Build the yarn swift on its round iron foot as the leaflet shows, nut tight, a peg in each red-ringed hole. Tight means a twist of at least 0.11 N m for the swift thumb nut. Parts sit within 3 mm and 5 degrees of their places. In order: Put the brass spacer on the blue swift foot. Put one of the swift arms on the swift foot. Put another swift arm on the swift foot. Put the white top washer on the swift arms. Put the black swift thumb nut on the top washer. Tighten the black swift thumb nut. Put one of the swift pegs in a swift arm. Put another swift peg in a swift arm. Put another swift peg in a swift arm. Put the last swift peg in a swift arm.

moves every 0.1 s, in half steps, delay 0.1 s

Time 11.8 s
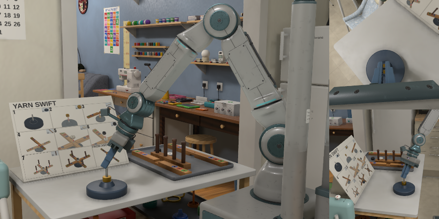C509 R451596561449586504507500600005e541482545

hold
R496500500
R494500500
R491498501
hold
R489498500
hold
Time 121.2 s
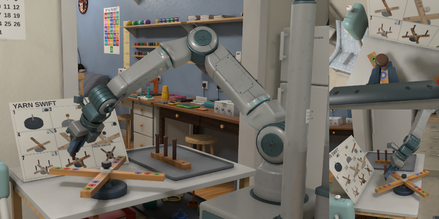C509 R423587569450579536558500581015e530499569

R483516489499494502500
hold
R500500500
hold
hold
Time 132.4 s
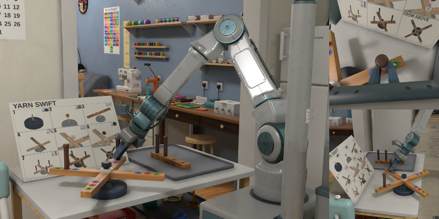C509 R458597595445578529547500588015e553489575

hold
R500500500500500500525
hold
hold
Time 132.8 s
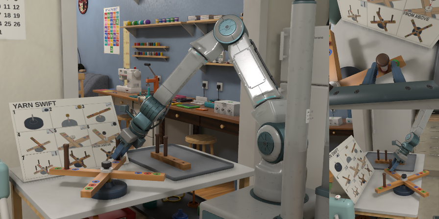C509 R458597595445578529547500588040e553489576

hold
R503496499
R516476491
R536456486501502498500
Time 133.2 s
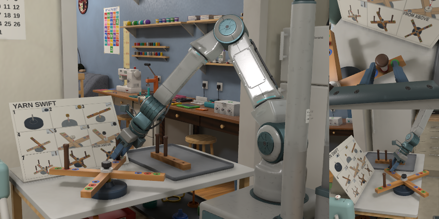C509 R458596595445578529547500588040e553489575

R561446494500510500500
R581450513500520500500
R588464543498526499500
R583478567498530499500
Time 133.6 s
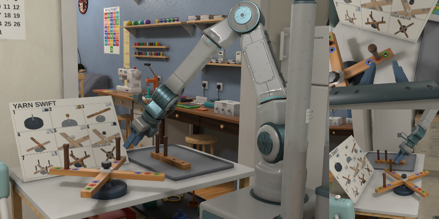C509 R472586596448578535555500584040e562479562

R573488589501532498500
R563492598501532498500
R554494603500532500500
R549496605500534500500
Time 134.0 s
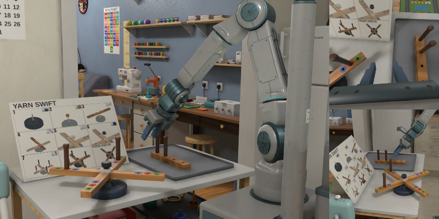C509 R486583614457578545572500569040e569477558

R546496606500532500500
R542498600500530500500e508518546
R539500591500526500500
R536502579501522498500
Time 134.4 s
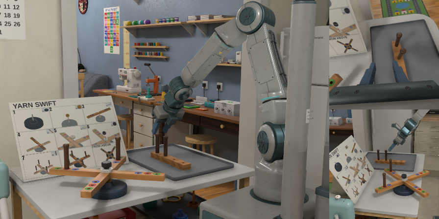C509 R496582636468579553586501551040e570479565

R533504563501518498500
R528506548502512501500
R519504529502506501500
hold
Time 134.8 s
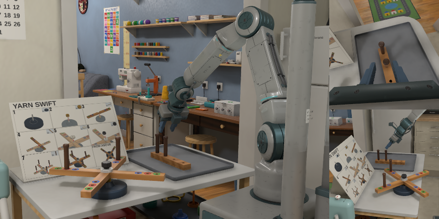C509 R502584648474578557591500541040e571482572

R500498500
hold
R499504502
R496526509
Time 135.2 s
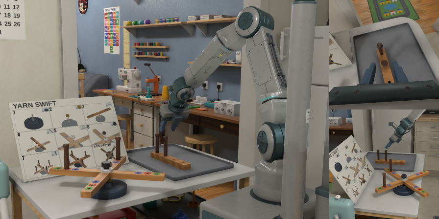C509 R502584649475578557591500541040e571482572

R491550518
R490570520
R492574514
R498568506
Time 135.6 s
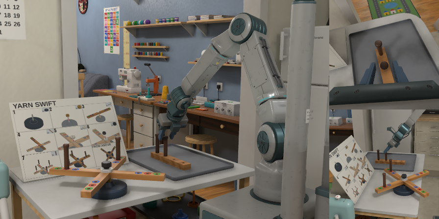C509 R501595652475578557591500541040e567487578

R499560502
R500548500
R500536500
R500520500
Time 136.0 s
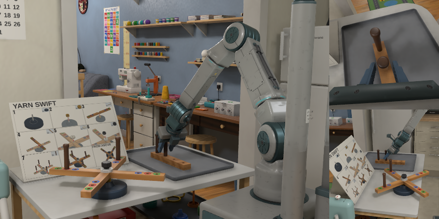C509 R500606653475578557591500541040e564493587

hold
hold
hold
R500500500500500500460
hold
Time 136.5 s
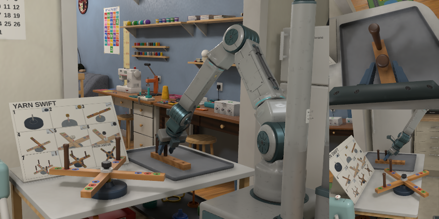C509 R501608653475578557591500541040e564495589

hold
hold
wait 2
R500486500
R500462500
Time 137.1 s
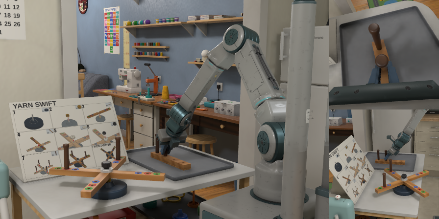C509 R501608653475578557591500541015e564495589

R494442483500496500500
R484436453498490499500e510456442
R474444423498484499500
R470456407500482500500
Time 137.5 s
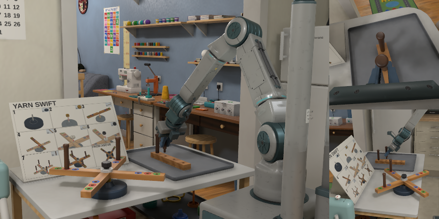C509 R499598648473578556590500544015e565488580

R467468399500480500500
R466474396500478500500
R466478394500476500500
R467480392498476499500
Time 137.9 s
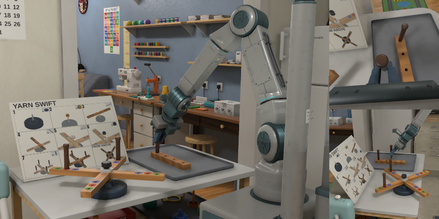C509 R492590628465578552583500556015e566481567

R466482394498476499500
R465484394500476500500
R465486394500476500500
R463486393500474500500
